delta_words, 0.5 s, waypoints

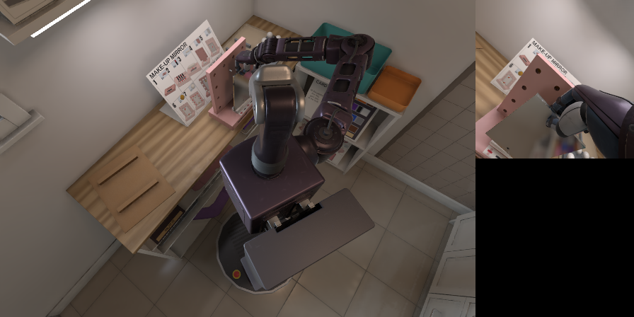R -13 746 747, -13 99 9, -79 -16 59, 0, tips 13 34 103, 21 45 106, 5 45 105, -9 36 47, -18 35 43. Base. Camera 1817, -3 90 43, 100 4 0

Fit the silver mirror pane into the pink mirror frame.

R left 2 down 5 away 2 tipaway 0t504531482i495483492m499485490r500500500l500500500 B500500500
